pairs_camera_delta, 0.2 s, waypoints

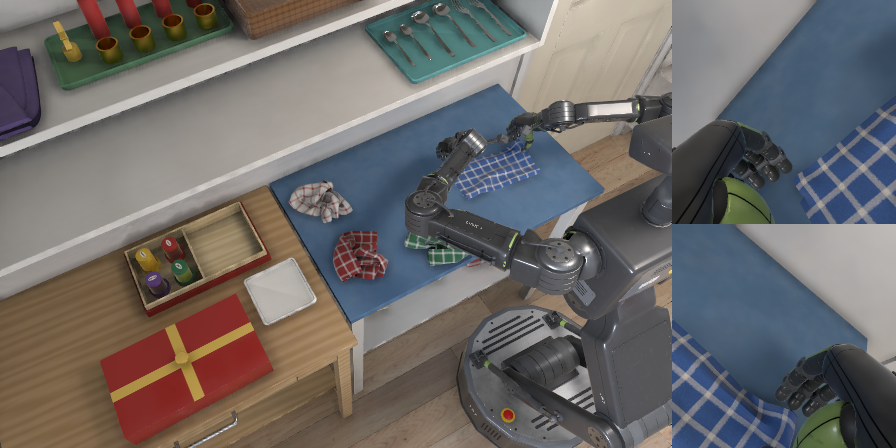R 574 -255 1741, 6 59 80, -48 -69 54, 40, tips 15 19 124, 21 74 125, 4 75 126, -12 75 122, -28 77 109. L 369 -186 1709, 5 59 80, 20 78 -59, 50, tips 15 -15 124, 21 -79 126, 4 -79 126, -12 -80 122, -28 -82 109. Base. Camera 2206, -4 -54 -84

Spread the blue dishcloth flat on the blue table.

R: position x=+5 y=-19 z=-27 rotation rx=-0.1 ry=+0.1 rz=+0.0 thumb thumb_x=+0 thumb_y=+0 thumb_z=+0 index index_x=+0 index_y=+0 index_z=+0 middle middle_x=+0 middle_y=+0 middle_z=+0 ring ring_x=+0 ring_y=+0 ring_z=+0 little little_x=+0 little_y=+0 little_z=+0 | L: position x=-1 y=-14 z=-25 rotation rx=+0.2 ry=+2.0 rz=+2.2 grip=+1 thumb thumb_x=+0 thumb_y=+1 thumb_z=+0 index index_x=+0 index_y=-1 index_z=+0 middle middle_x=+0 middle_y=+0 middle_z=+0 ring ring_x=+0 ring_y=-1 ring_z=+0 little little_x=+0 little_y=+0 little_z=+0 | base forward=+0 left=+0 turn_left=+0.0
